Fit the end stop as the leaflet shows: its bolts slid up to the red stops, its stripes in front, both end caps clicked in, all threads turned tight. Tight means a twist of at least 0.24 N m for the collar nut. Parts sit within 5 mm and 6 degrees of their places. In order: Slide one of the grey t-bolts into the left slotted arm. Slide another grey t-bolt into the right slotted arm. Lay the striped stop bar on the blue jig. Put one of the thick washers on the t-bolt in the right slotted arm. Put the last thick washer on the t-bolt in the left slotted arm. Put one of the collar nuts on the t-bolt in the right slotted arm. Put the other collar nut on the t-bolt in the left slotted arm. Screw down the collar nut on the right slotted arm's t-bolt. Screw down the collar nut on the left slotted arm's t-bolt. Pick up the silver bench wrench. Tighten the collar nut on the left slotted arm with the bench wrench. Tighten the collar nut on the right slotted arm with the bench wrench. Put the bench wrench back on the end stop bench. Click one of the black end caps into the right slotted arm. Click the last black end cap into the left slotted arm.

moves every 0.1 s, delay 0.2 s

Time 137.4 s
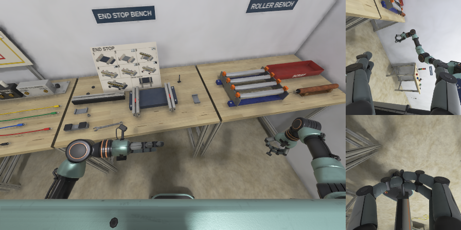C554 R641681321494600493572500430001t500490629i512507630m488507631e615603254 L483613299596524516528409470126t500575645i512426647m488426647e404617216 E500554

hold
hold
hold
hold
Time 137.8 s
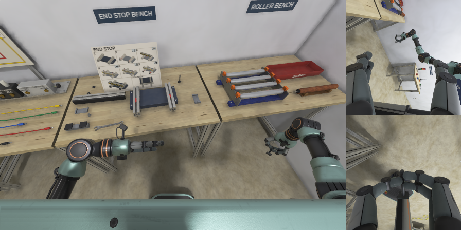C554 R641681321494600493571500430001t500490629i512507630m488507631e614603254 L483613299596524516528409470126t500575645i512426647m488426647e404618215 E500554

hold
hold
R494497502502498501500
R487495505504496503500
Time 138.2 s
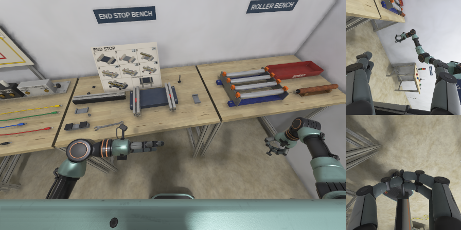C554 R641681321494600494572500430001t500490629i512507630m488507631e614603254 L483613299596524516528409470126t500575645i512426647m488426647e404618216 E500554

R477491509507492506500
R466487513511488508500
R457485517515485509500
R453484519517484510500
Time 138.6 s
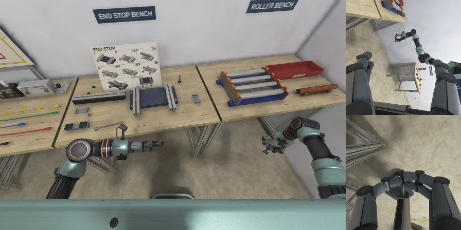C554 R630677326486599504580514441001t500489629i512507630m488507631e615603250 L483613299596524516528409470126t500575645i512426647m488426647e404618216 E500554

R451483521518483510500
R451483521518483510500i500492494m500494497
R451484521519484509500
R451484520520485508500
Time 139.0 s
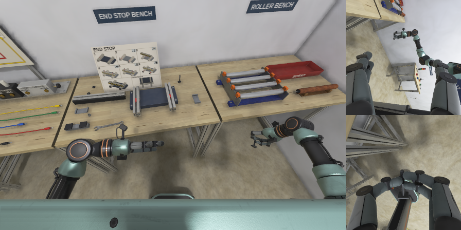C554 R612672335471594521587534464001t500489629i512507630m488507631e615604245 L483613299596524516528409470126t500575645i512426647m488426647e404618216 E500554

R450483521522485507500
R450483520522486506500
R451484520522487505500
R451485521523487504500
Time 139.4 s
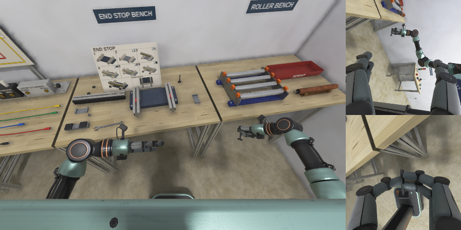C554 R589664345455579541587550499001t500489629i512507630m488507631e612608242 L483613299596524516528409470126t500575645i512426647m488426647e405618216 E500554

R450485521524488503500
R450484521524489502500
R451484520524490501500
R450484521526491501500
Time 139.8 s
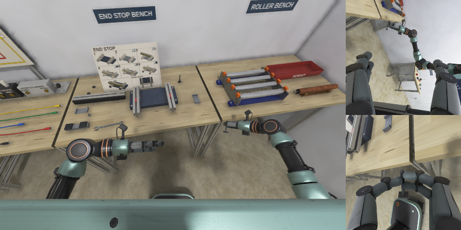C554 R569658354444561556583547530001t500489629i512507630m488507631e602616242 L483613299596524516528409470126t500575645i512426647m488426647e405618216 E500554

R451484521526492501500
R450485521526493500500
R451485521525494499500
R450485521526495499500
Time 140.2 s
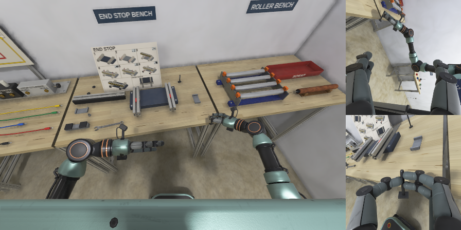C554 R548652364437538568578532554001t500489629i512507630m488507631e586624244 L483613299596524516528409470126t500575645i512426647m488426647e405618216 E500554

R451485521526496499500
R451486521526498498500
R457494518523499498500
R466503514519499498500
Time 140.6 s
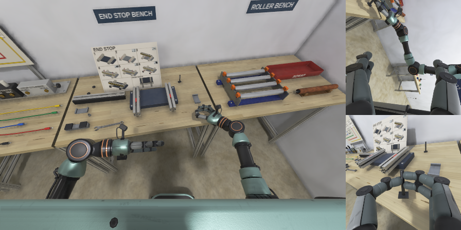C554 R528645373434513574575508565001t500489629i512507630m488507631e567627250 L483613299596524516528409470126t500575645i512426647m488426647e405618216 E500554

R482513507511499499500
R494518502
R500519499501500499500
R501514499
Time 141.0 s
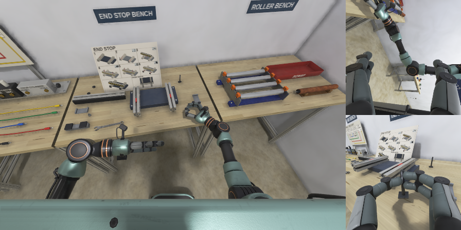C554 R521650376434504575575499566001t500489629i512507630m488507631e559627255 L483613299596524516528409470126t500575645i512426647m488426647e405618215 E500554

R501507499
R500502499500500500500
hold
hold
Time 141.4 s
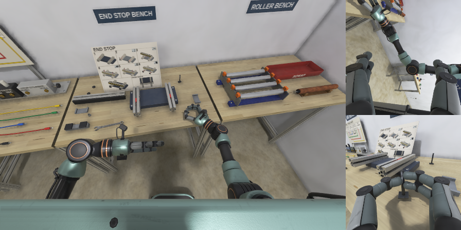C554 R521654376434504575575498566001t500489629i512507630m488507631e559626257 L483613299596524516528409470126t500575645i512426647m488426647e405618215 E500554

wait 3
R501500499
R501501499
R500503499
R500503499
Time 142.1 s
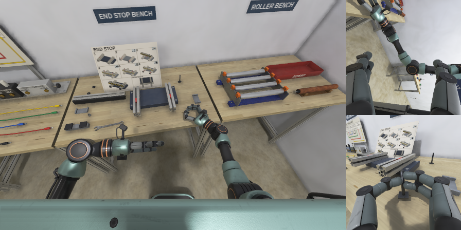C554 R521655376434504575575498566001t500489629i512507630m488507631e559626257 L483613299596524516528409470126t500575645i512426647m488426647e405618216 E500554

R500504499
R501504499
R501504499
R501503499
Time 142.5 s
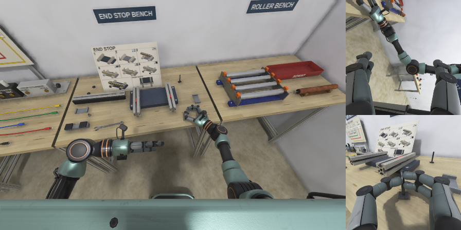C554 R521657376434504575575498566001t500489629i512507630m488507631e559626258 L483613299596524516528409470126t500575645i512426647m488426647e405618215 E500554

R501504499
R501504499
R500499499
hold
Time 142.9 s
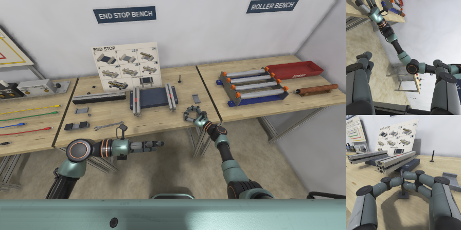C554 R521658376434503575575498566001t500489629i512508630m488507631e559626259 L483613299596524516528409470126t500575645i512426647m488426647e405618216 E500554

hold
hold
hold
hold
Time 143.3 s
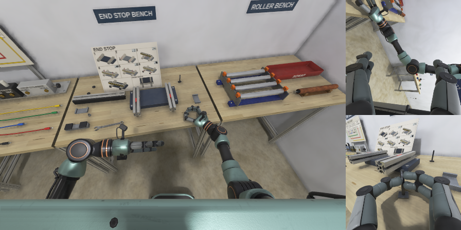C554 R521658376434504575575498566001t500489629i512508630m488507631e559626258 L483613299596524516528409470126t500575645i512426647m488426647e405618216 E500554

Rt500505497i500494496m500495497
Rt500502499i500498499m500498499
Rt500499500i500501500m500501500
Rt500498500i500502500m500502500
Rt500496500i500504500m500504500
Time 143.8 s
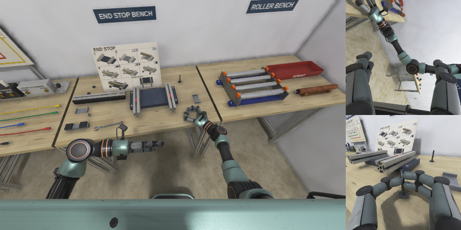C554 R521658376434504575575498566001t500489630i512508630m488507631e559626258 L483613299596524516528409470126t500575645i512426647m488426647e405618216 E500554

Rt500495500i500505500m500505500
Rt500490500i500511500m500512500
hold
Ri500508500
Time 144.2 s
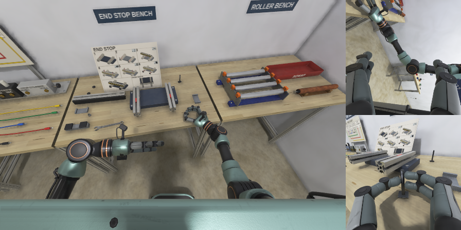C554 R521658376434504575575498566010t500485630i512512630m488511631e559626258 L483613299596524516528409470126t500575645i512426647m488426647e405618216 E500554

Rt500498500
hold
hold
hold
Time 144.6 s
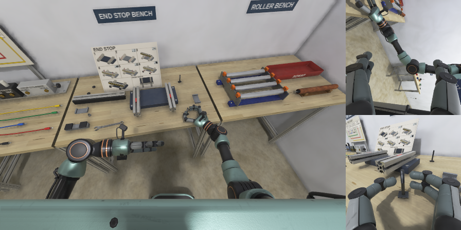C554 R521658376434504575575498566026t500478630i512521630m488521631e559626258 L483613299596524516528409470126t500575645i512426647m488426647e405618216 E500554

hold
hold
hold
R501499499
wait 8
R504497495
R508495490
R513493484499499500500
R516491482498498498500
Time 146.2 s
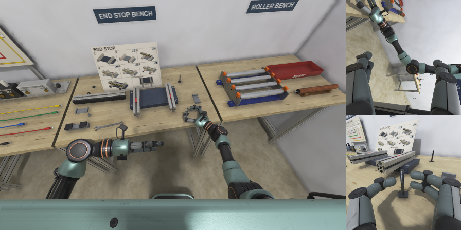C554 R523657373434504575575498566026t500478630i512521630m488521631e560627256 L483613299596524516528409470126t500575645i512426647m488426647e405618215 E500554

R518489484494493495500
R518489488491489492500
R514491493491490492500
R509495495494494494500
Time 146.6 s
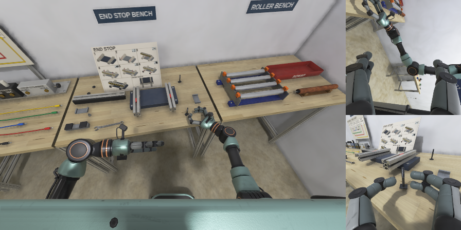C554 R529654368428514568569499573026t500478630i512521630m488521631e568627251 L483613299596524516528409470126t500575645i512426647m488426647e405618216 E500554

R504496497497497497500
hold
hold
hold
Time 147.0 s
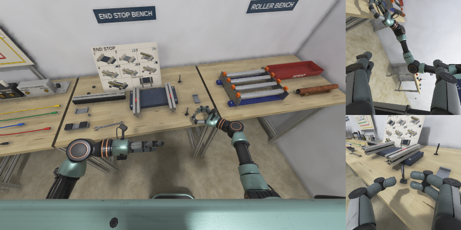C554 R532653367425522563564500577026t500478630i512521630m488521631e572626252 L483613299596524516528409470126t500575645i512426647m488426647e405618216 E500554

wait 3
R496501501500503500500
R491504504500506500500
R484507509500511500500
R479508513500514500500
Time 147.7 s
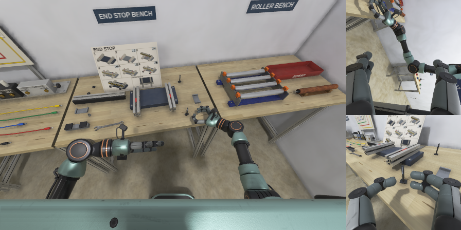C554 R531653367427522565566500575026t500478630i512521630m488521631e569627251 L483613299596524516528409470126t500575645i512426647m488426647e405618216 E500554

R479507515500511500500
R484505514
R488504513
R493503509
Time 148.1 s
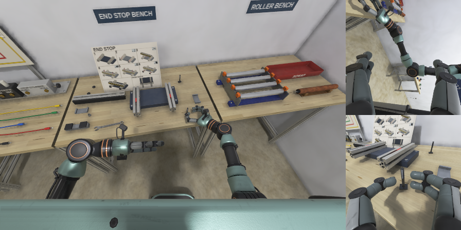C554 R523657374437522575577500564026t500478630i512521630m488521631e559627253 L483613299596524516528409470126t500575645i512426647m488426647e405618216 E500554

R496501505
hold
hold
hold
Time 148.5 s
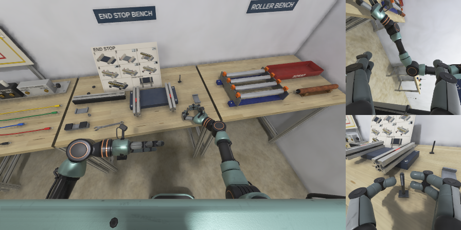C554 R520658377437522575577500564026t500478630i512521630m488521631e557627256 L483613299596524516528409470126t500575645i512426647m488426647e405618215 E500554

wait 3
R501499499
R502498498
hold
hold
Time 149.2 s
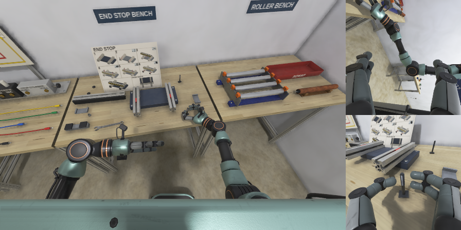C554 R521657377437522575577500564026t500478630i512521630m488521631e557627255 L483613299596524516528409470126t500575645i512426647m488426647e405618216 E500554

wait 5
Rt500507500i500496501m500495500
hold
Ri500495501m500495500
Rt500503500i500495500m500494500
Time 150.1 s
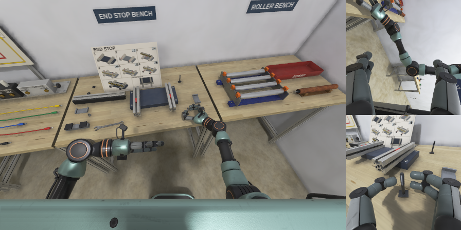C554 R521658377437522575577500564017t500483630i512518631m488517631e557627255 L483613299596524516528409470126t500575645i512426647m488426647e405618216 E500554

Rt500502500i500494500m500495500
Rt500502500i500494500m500495500
Rt500503500i500494500m500494500
Rt500504500i500494500m500494500
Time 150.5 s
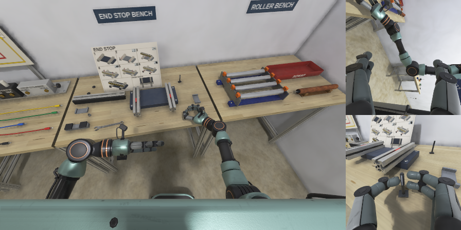C554 R521658377437522575577500564010t500486630i512513631m488512631e557627255 L483613299596524516528409470126t500575645i512426647m488426647e405618216 E500554

Rt500504500i500494500m500494500
Rt500500499i500497499m500498499
Rt500503497i500497497m500497497
Rt500506495i500495496m500495496
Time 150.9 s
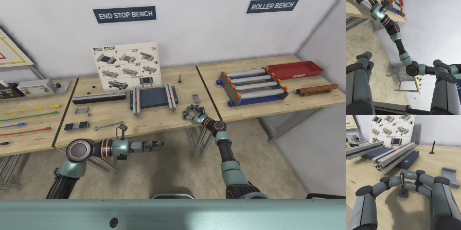C554 R521657377437522575577500564004t500487630i512508632m488508631e557627255 L483613299596524516528409470126t500575645i512426647m488426647e405618216 E500554

Rt500509494i500494496m500494496
hold
Rt500509496i500493497m500493497
Rt500508496i500493496
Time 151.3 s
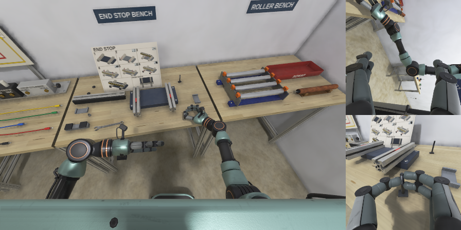C554 R521658377437522575577500564002t500489628i512508630m488507630e557627255 L483613299596524516528409470126t500575645i512426647m488426647e405618216 E500554

hold
Rm500493496
hold
R500496499
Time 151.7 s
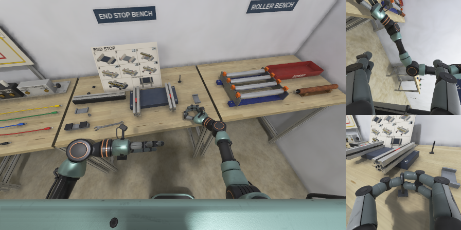C554 R521657377437522575577500564001t500489629i512508631m488507631e557627255 L483613299596524516528409470126t500575645i512426647m488426647e405618216 E500554

R500490499
R498484490500497501500
R494481476500492500500
R491483462500487500500
R488487452500483500500
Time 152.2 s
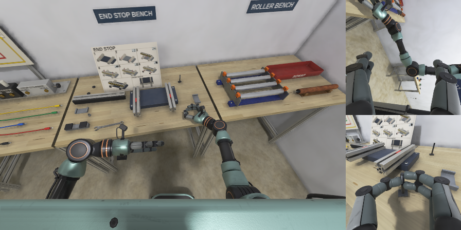C554 R520653374435522573575500566001t500489629i512508631m488507631e558628251 L483613299596524516528409470126t500575645i512426647m488426647e405618215 E500554

R487491446500481501500
R486493444501480501500
R486493445501480501500
R486493446500481500500
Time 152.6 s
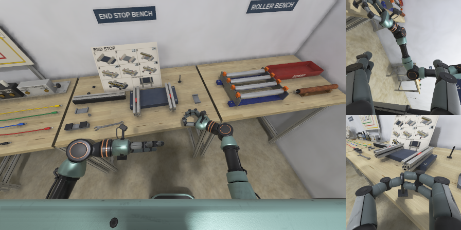C554 R514649354420523556557500582001t500489629i512508631m488507631e561629241 L483613299596524516528409470126t500575645i512426647m488426647e405618216 E500554

R486493444500480500500
R486493445500480500500
R486493445500480501500
R485492444500480501500
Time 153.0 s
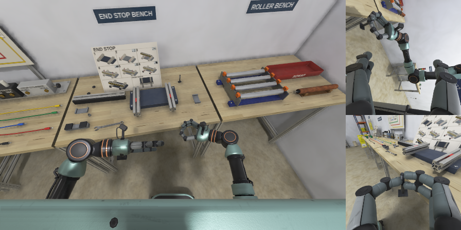C554 R507646328407523530530500595001t500489629i512508631m488507631e562629232 L483613299596524516528409470126t500575645i512426647m488426647e405618216 E500554

R485493446500480501500
R486494451501482500500
R489495460500485500500
R493496472500490501500
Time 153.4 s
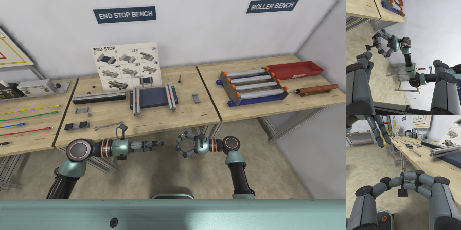C554 R501643306403523504505500600001t500489629i512508631m488507631e558628224 L483613299596524516528409470126t500575645i512426647m488426647e405618216 E500554

R496497485500494501500t500507497i500492495
R499498493
hold
hold
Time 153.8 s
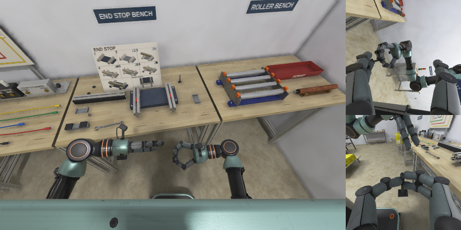C554 R499642298403522495495500600001t500489629i512508631m488507631e556627222 L483613299596524516528409470126t500575645i512426647m488426647e405618216 E500554

hold
B503502501
B510507505
B521515511
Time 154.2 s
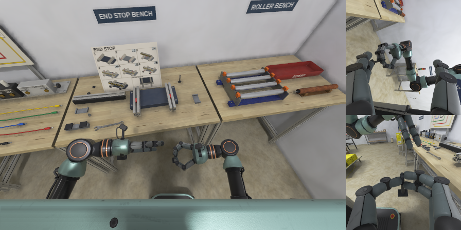C554 R499642298403522495495500600002t500489629i512508631m488507631e556627222 L483613299596524516528409470126t500575645i512426647m488426647e405618216 E500554

B531523516
B540529520
B548535524
R498500502 B552538527
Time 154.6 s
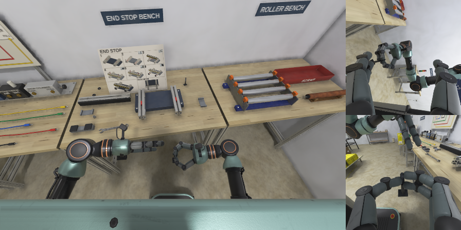C554 R499642299403522495495500600002t500489629i512508631m488507631e557627219 L483613299596524516528409470126t500575645i512426647m488426647e406618215 E500554

B554539528
B551537527
B549536526
B542531522
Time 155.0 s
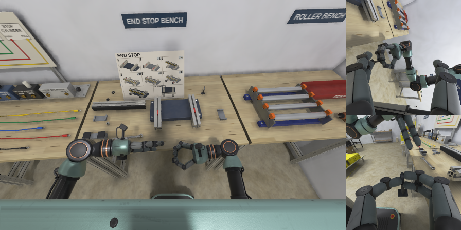C554 R499642298403522495495500600002t500489629i512508631m488507631e558627218 L483613299596524516528409470126t500575645i512426647m488426647e407618214 E500554

B535526518
B525518513
B514510507
hold
